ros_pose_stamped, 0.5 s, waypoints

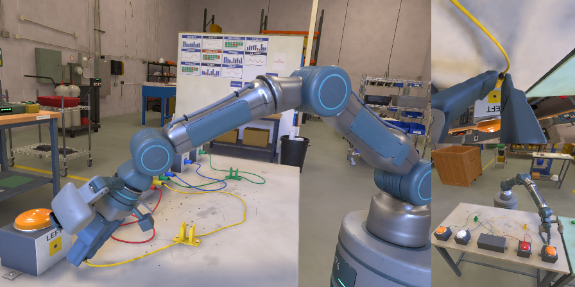R 809 302 37, 52 15 -84, 20 94 29, 12. Base. Camera 546 781 384, 3 -98 -22, -100 -5 7
pose: {position: {x: 0.8086, y: 0.3023, z: 0.0368}, orientation: {x: 0.136, y: 0.950, z: 0.114, w: 0.257}}
gripper: {position: 0.0116}
base: {forward: 0.0000, left: 0.0000, turn_left: 0.000}

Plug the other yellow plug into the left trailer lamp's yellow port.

pose: {position: {x: 0.8254, y: 0.2998, z: 0.0458}, orientation: {x: 0.136, y: 0.950, z: 0.115, w: 0.257}}
gripper: {position: 0.0000}
base: {forward: -0.0001, left: 0.0000, turn_left: 0.000}
